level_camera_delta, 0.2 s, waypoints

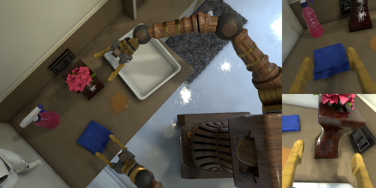R -154 870 265, -75 48 -46, -52 1 86, 100. L -146 924 -55, -76 34 56, 60 3 80, 72. Camera 1009, 0 98 17, 100 0 0

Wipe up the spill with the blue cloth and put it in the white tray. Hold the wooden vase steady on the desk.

R495503501499499503500 L492499500503493500500
